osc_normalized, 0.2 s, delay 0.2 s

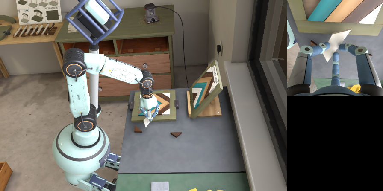R 302 128 71, 0 -1 -100, 98 -22 0, 24, tips 0 -23 147, 14 11 145, -14 11 145. Base. Camera 767 -947 1226, -31 69 -65, 94 32 -11

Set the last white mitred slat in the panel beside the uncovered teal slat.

[-0.149, 0.196, -0.031, -0.003, -0.008, -0.160, 0.87, 0.000, 0.000, 0.000, 0.000, 0.000, 0.000, 0.000, 0.000, 0.000, 0.000, 0.000, 0.000]
